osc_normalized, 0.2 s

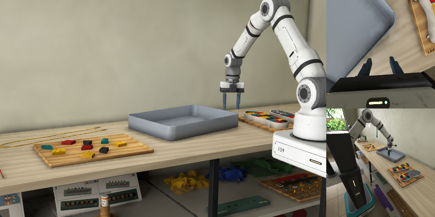R -3 -567 126, 0 -1 -100, -87 49 0, 52. Base. Camera 1224 1017 492, -47 -86 -19, -88 47 1

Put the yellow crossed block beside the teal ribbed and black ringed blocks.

[0.303, 0.004, -0.002, 0.006, -0.010, -0.091, 0.06, 0.000, 0.000, 0.000]
